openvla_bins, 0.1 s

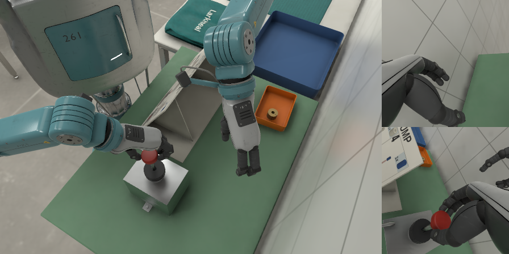R -98 65 671, 0 52 86, 99 -13 7, 36, tips 15 22 124, 24 73 125, 6 73 125. L 89 53 589, 0 52 85, -37 -79 49, 66, tips 16 -6 124, 24 -87 126, 6 -87 125. Base. Camera 840, -1 -52 -85

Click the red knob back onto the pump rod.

128 125 122 128 128 128 109 128 124 128 128 131 128 128 132 128 128 128 128 128 128 128 175 128 128 128 128 128 128 128 128 128 128 128 128
